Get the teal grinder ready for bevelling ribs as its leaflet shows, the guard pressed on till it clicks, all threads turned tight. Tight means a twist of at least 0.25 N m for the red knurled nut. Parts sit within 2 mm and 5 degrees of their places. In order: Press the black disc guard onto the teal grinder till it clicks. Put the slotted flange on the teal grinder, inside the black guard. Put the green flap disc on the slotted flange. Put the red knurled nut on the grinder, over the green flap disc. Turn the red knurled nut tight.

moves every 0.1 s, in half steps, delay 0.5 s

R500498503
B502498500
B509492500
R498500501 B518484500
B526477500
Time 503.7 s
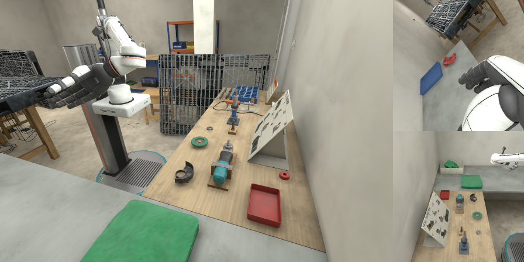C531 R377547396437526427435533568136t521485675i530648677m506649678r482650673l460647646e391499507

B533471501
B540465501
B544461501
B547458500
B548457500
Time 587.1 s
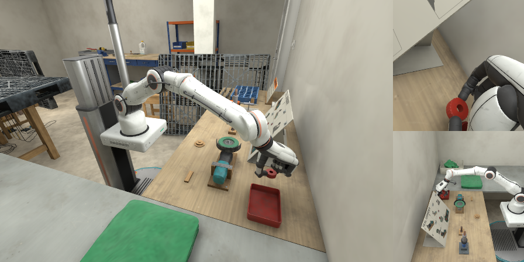C531 R565632382501600499597499525019t524538654i524592657m509563589r486560580l469559572e457544437

R443474582501476504500
R463480597501478504500
R476486604503478503500
R488490605503480503500
R495494605503480503500
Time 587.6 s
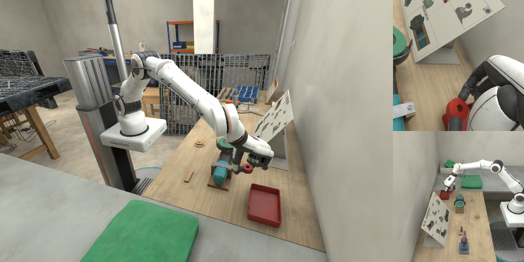C531 R540622384502600499590499543019t524538654i524592657m509563589r485560580l469559572e444528441

R502496607503480503500
R504500594503482503500
R505506583503482503500
R505508563503484500500
R503508542503488500500
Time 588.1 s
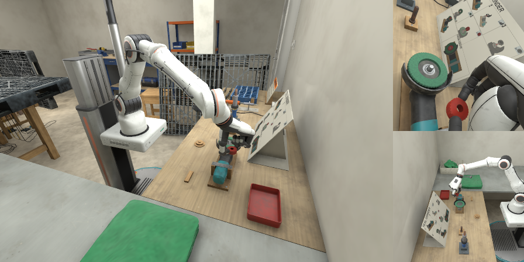C531 R533618413501600499579500562019t524538654i524592657m509563589r485560580l469559572e439517454

R502504524503492500500
hold
R498500501
hold
hold
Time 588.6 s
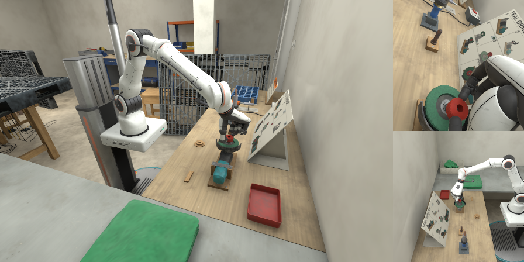C531 R535620432500600499569501572019t524538654i524592657m509563589r485560580l469559572e439515461

hold
hold
R499500498499500498500
R499504496
R499508498
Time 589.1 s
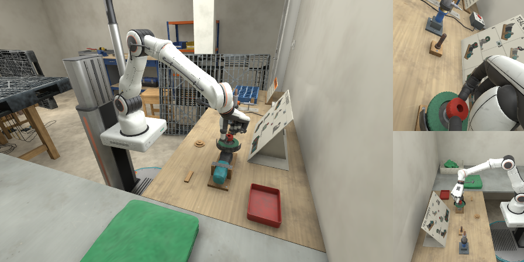C531 R535620434499600500568500574019t524538654i524592657m509563589r485560580l469559572e440515461

R499508498
R498508501
R498508501
R498508501
R497508500
R498508501
R498498501
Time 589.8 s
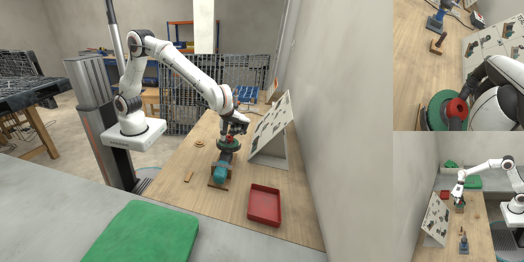C531 R536623433500600500568500574019t524538654i524592657m509563589r485560580l469559572e441516460

hold
hold
hold
hold
hold
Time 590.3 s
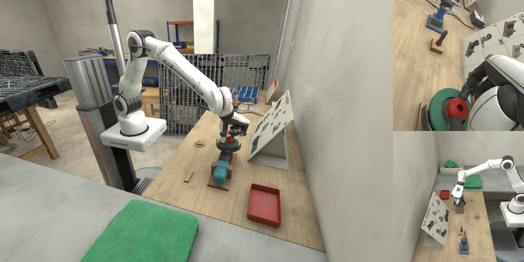C531 R536624433500600500568500574019t524537654i524592656m509563589r485560580l469559572e441516460

R497500500499516498500
R497500500499532498500
R497502500500538500500
R499504498500538500500
R496504498499540498500
R496504498499540498500
R496504498500538500500
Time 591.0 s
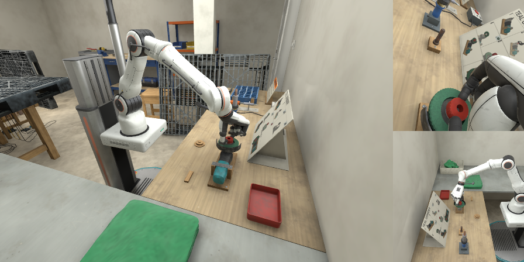C531 R536624433500600500576500566019t524537654i524592656m509563589r485560580l469559572e438514462

R496504498500538500500
R496504498499538498500
R496504498497538500500
R496504498497538500500
R496504498500538500500
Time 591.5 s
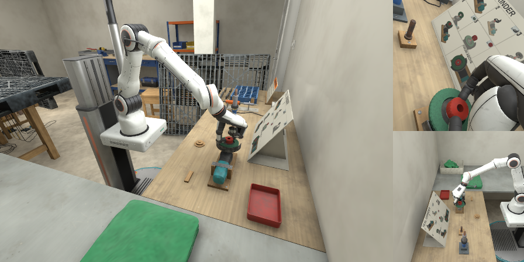C531 R535624433500600500594500535019t524538654i524592656m509563589r485560580l469559572e432510467

R496504498500538500500
R496504498498536501500
R496504498497522500500
hold
R496504498500502500500
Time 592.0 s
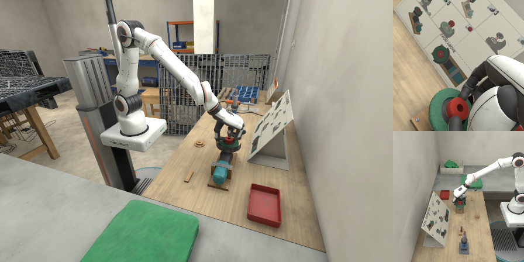C531 R535624433501600501600499499019t524538654i524592656m509563589r485560580l469559572e426506473

hold
hold
R496498498
R496492498
R497492497
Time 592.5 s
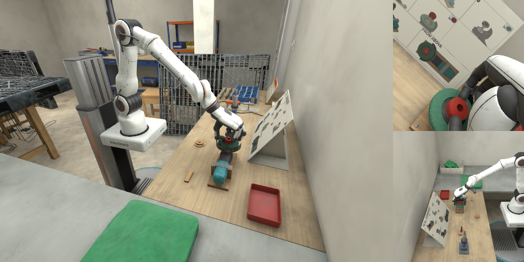C531 R535624432501600500598499481019t524538654i524592656m509563589r485560580l469559572e424505476

R497492497
hold
hold
R499492498t499505498i501494497m500501500r500501499
R499488498500500503500t500502499i501498499m500501500
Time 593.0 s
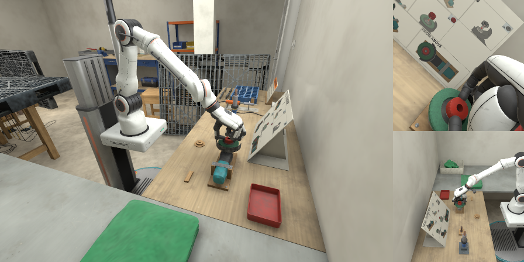C531 R535624432500600500598500482019t524538654i524593657m509563589r485560580l469559572e424505476

R498482501501498504500t500499500i500501500m500499500r500499500
R498474501502498506500i500501500m500499500r500499500
R498474504502500509500t500497500i499502500
R499476508500500510500t499494500i499506500m500499505r500499502l500500503
R496480521501500507500t497490509i498511507m500498510r500498509l500498505
R491486533501500504500t496489516i498514516m500498510l501497509
R479494538501500504500t498490519i498512519m500500509r500499504l501499505
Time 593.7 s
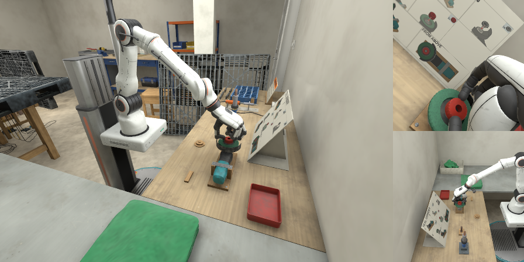C531 R535621433498600500598502482019t524538654i525593657m509563589r486560580l469559572e424505476

R471498534t502495512m500501506r500500503l500501504
R473500517t501499505i500502504m500501504r500499504l501500502
R482500497r500500503l500500502
R493500472t499499500m500500501r500500503l501499502
R502498455t500498500
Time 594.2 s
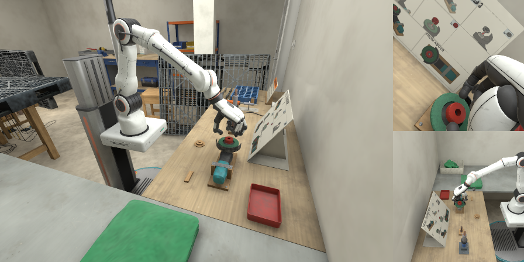C531 R533617439491600501598509482042t520523671i521611674m509561601r486558588l469556580e421504479

R494498448i499499500r500500502
R474500449i499496500l500499501
R455500467i499494500
R447502492t500499500i500492500
R449502516i501490500
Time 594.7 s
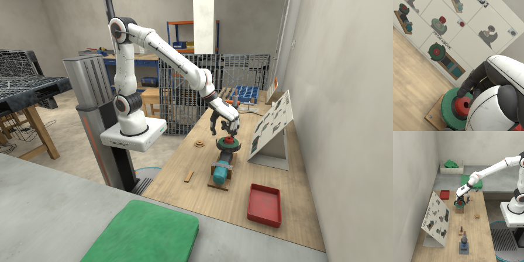C531 R529617437491600502598509482046t522521676i522616678m509562605r486557593l470556583e419504479

R459502536i502490500
R482502551i503492500
R505502557
R529502546i502501500
R544500526i500504500
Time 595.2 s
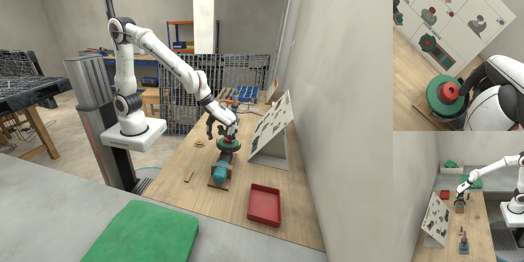C531 R520616430492600501598508481047t522520676i519615678m509562605r486557594l469555584e414503480

R548500499i499507500
R544502478i499511501
R529502456i498511501
R509500441i497512500
R482502445i497505500
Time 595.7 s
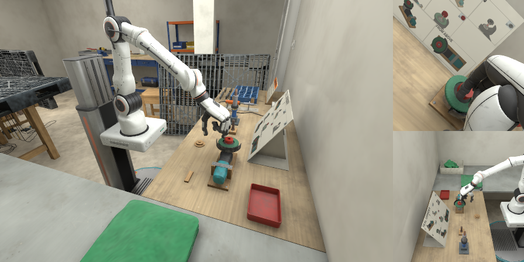C531 R521617441491600501598509482042t522520676i522605677m509562605r486557594l469555584e413502482

R460500460i498499500
R448500483i499496500
R448498506i500493500
R458500531i501491500
R475500549i503489500
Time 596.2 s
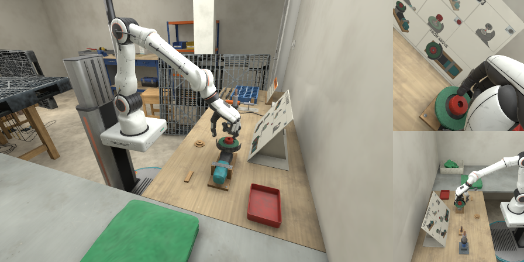C531 R529617433491600502598510483049t522520676i521620678m509562605r486557594l469555584e420504477

R499500560i504491500
R524500558i503498500
R542500533
R550500508i501504501
R546500481i500507501
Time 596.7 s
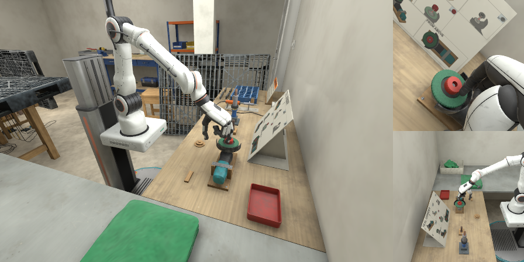C531 R518617432491600501598508480048t521519676i518616678m509562605r486557594l469555584e411502482

R537500463i499510501
R514500447i497511501
R489502439i497508500
R465502454i497501500
R450500476i498497500
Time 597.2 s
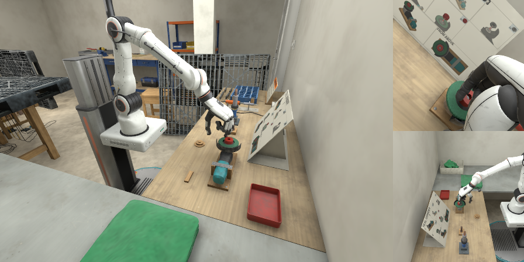C531 R526617441490600501598510482042t522520676i523604677m509562605r486557594l469555584e417503481

R446500503i499494500
R450500525i501491500
R468502544i503490500
R490502557i504490500
R518502557
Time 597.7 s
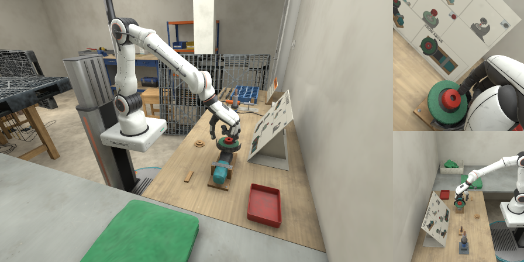C531 R525617430491600502598509482050t521520676i521621678m509562605r486557594l469555584e418504478

R537502539i502501500
R548500512i500503500
R548500489i500507500
R538500467i499510501
R523500453i498511501
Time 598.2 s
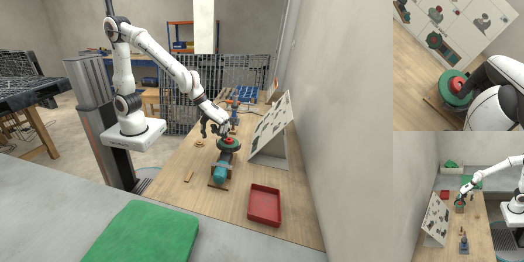C531 R518617438491600501598509481045t521519676i521609678m509562605r486557594l469555584e411502483

R509500460i497508500
Ri497503500
Ri498499500
Ri499498500
Ri500496500
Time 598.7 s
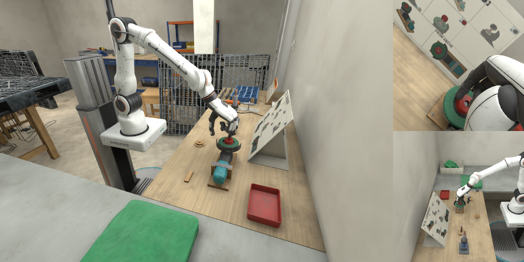C531 R529617438490600501598510483046t522520676i524613678m509562605r486557594l469555584e420504479

Ri500495500
R491500489i501494500
R477500472i501494500
R461500467i501493500
R449500482i501492500
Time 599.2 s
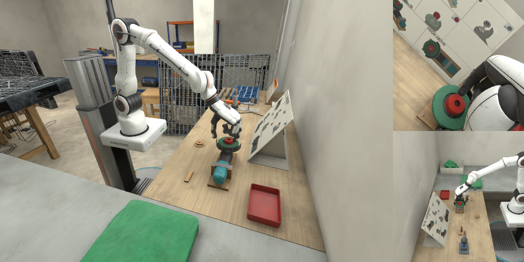C531 R530618434491600502598509482049t522519676i520618678m509562605r486557594l469555584e421504478

R448500506i501491500
R454500529i502490500
R470500545i502492500
R493500558i503495500
R517500550i502500500
R536500532i501503500
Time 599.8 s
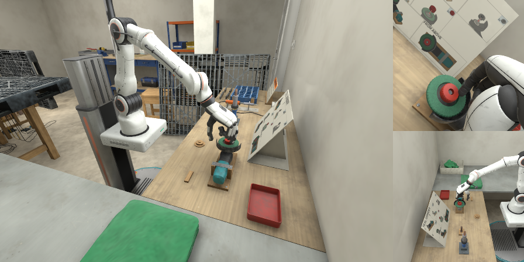C531 R522618429492600501598509482048t522519676i520616678m509562605r486557594l469555584e415503479

R546498512i500505500
R548498492i499508500
R539500469i498510500
R522500451i497511500
R497500443i497509500
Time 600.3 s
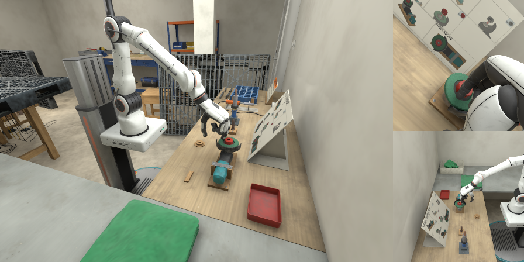C531 R520618440491600501598509482043t522520676i522607678m509562605r486557594l469555584e412502482

R474500449
R474500462i498498501
R493498472i500496501
R517498496i500495500
R540498530i501496500
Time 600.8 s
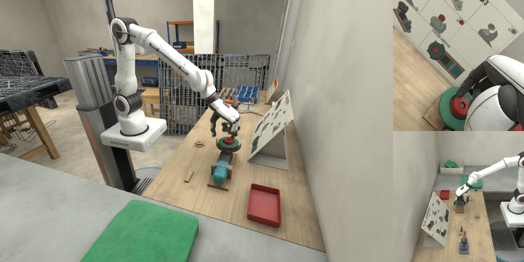C531 R529618435490600501598510483048t522520676i522617678m509562605r486557594l469555584e421504478

R529498559
R497496572i501499500
R473498558
R472498525
R485500491
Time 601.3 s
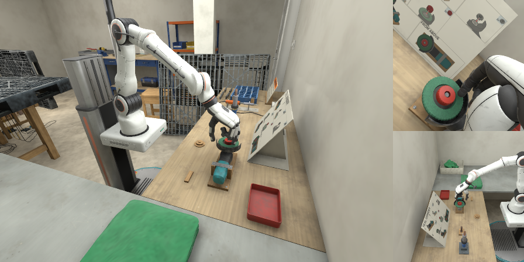C531 R529618429491600502598510482047t521519676i520615678m509562605r486557594l469555584e423505476

R505500471
R513500462
R503502453
R486502454i498501500
R472504459
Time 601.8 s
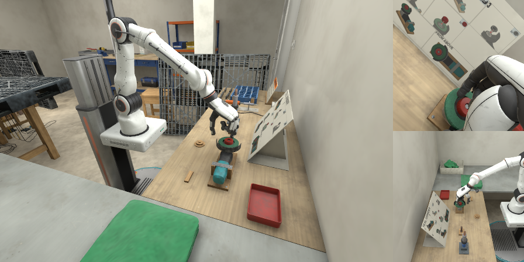C531 R528618442491600501598509482046t522519676i521613678m509562605r486557594l469555584e417503480

R475502469i499497500
R493502475
R519500498i500496500
R540498530i501499500
R529498559i501500500
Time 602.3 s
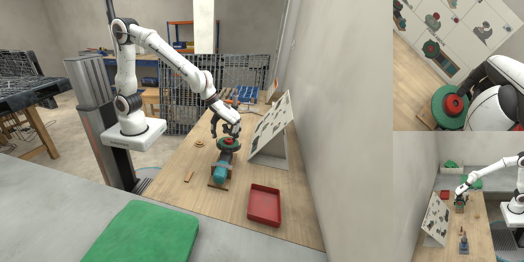C531 R528617432491600502598509482048t522519676i521616678m509562605r486557594l469555584e420504477

R498498574
R474498560i500501500
R472498523
R485500491
R503500472
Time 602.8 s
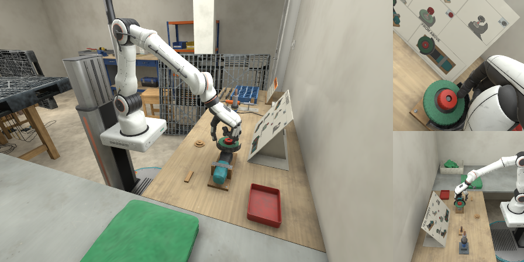C531 R532618432491600502598510482046t522520676i521612678m509562605r486557594l469555584e423505477

R513498462
R504500451
R488502448i497505500
R472504459i497501500
R478504469
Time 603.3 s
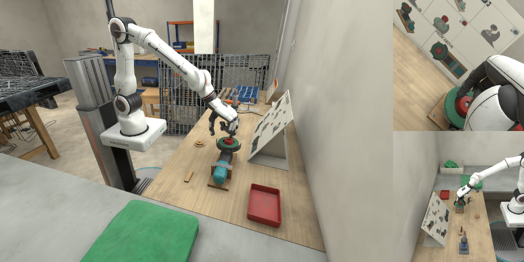C531 R528618440491600501598509482046t522520676i522612678m509562605r486557594l469555584e418503480

R498500478i499496500
R524498498
R545496528i501499500
R541496538
R520498522
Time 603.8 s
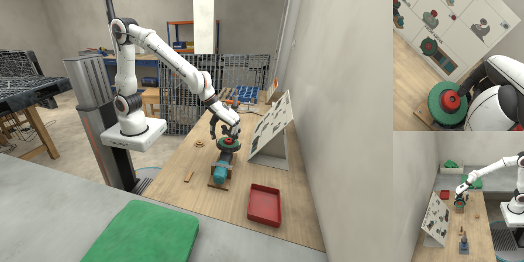C531 R526618430492600502598509482048t522520676i520617678m509562605r486557594l469555584e420504477

hold
hold
hold
hold
R497500500500500497500t500501499i500497495
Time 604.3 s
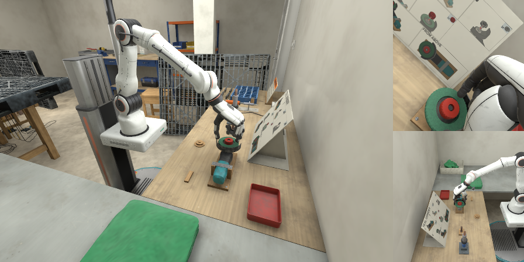C531 R534618433490600501598510482047t522519676i521614678m509562605r486557594l469555584e424505476

R497502500t500505491i501495491
R499504498i501495491
R500506500t500501498i501496491
R500508500499500498500t500496506i501496491
R500508500t500501500i501496491
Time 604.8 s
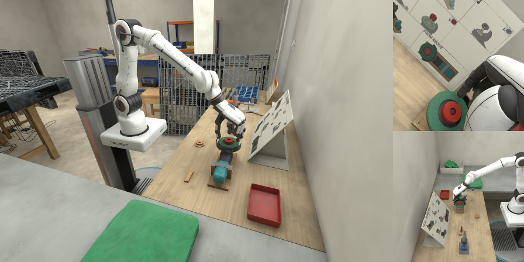C531 R534618433491600501598509482046t522520676i521613678m509562605r486557594l469555584e424505476

R500512500499500496500t500506488i501496493
R500514500501500494500i501496497
R496516501501500494500t500504490i500496499
R497514500499500493500t501504492i500495500
R496512501498500491500i501494500
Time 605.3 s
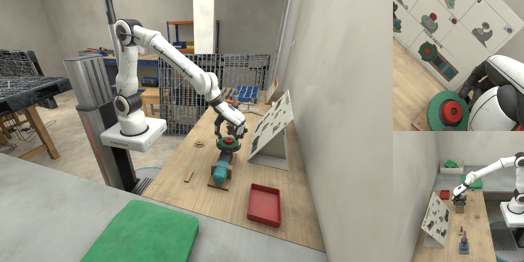C531 R535619433492600501598508482040t522522673i523604662m509562605r486557594l469555584e425505476

R496510501t502503497i501495500
R497506500499500496500t501503500i501495500
R497504500t501503500i500500499
Rt500505500
Rt501506500
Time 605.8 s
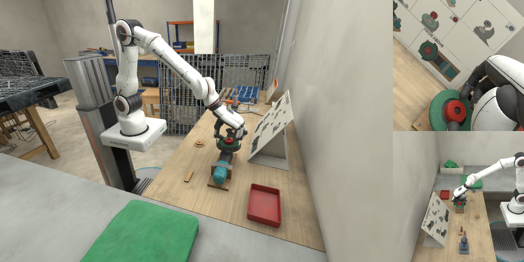C531 R535624433498600501598502482025t523532655i524595657m509562605r486557594l469555584e425506476

Rt500503499i500497500l501500500
R497502500t500508497i501490497m500500497r500500497l501501498
Rt501514494i502484494m500499495r500500496l501501496
Rt501517494i503483493r500500496
Rt502518494i503483493m500500495r500500496l501501496
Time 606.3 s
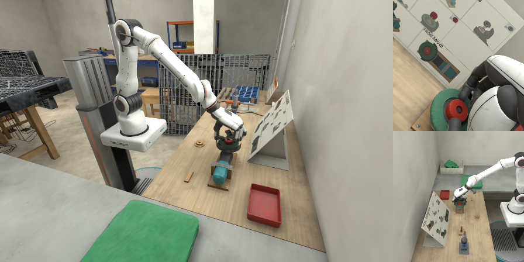C531 R535625433500600500598500482020t524537655i524595656m509562605r486557594l469555584e425505476

Rm500500495r500500496l501501497
R497502500500502500500m500500496r500501496l501501497
R497500500500514500500m500500496r500501496l500501497
R497500500500524500500m500500496r500501496l500501497
R496500501500528500500
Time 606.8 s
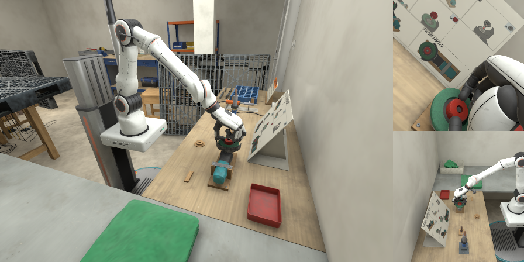C531 R535625433500600500598500482018t524538655i524594656m509561599r486557589l470557580e425505476

R494500499500528500500m500501497r499501497l500501497
R496500498499526498500
R496500501500526500500t506517493m500502498r499502498
R496502501500526500500
R496502501500528500500
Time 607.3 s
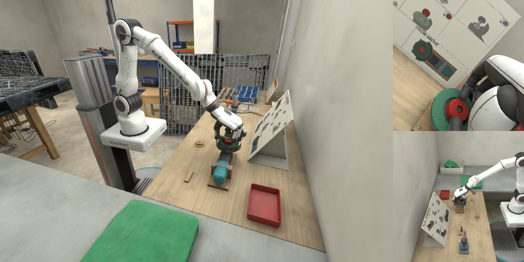C531 R535625433500600500595500468018t521538655i525593656m509561592r486558583l470558575e424505477

R494502502500532500500i502484494m500501499r500502499
R494502502501534502500
R496502501501538502500
R494504499498536501500
R493504498498526501500
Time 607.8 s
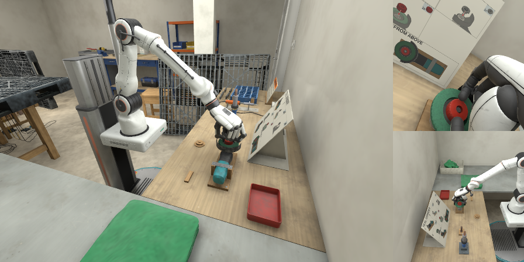C531 R535625433501600500583499444018t519539655i525593655m509563590r486560580l469559573e423505479

R492504499498518501500t508516494
R492504499500516503500
R494504499501516502500
R497498500500498500500
hold
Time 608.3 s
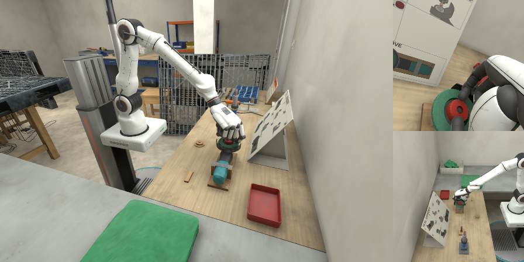C531 R535624433501600500567499426018t520539654i525593656m509564589r486561580l469559572e425505481

hold
hold
hold
Rt506512496i502487495
Rt502504499i501496499
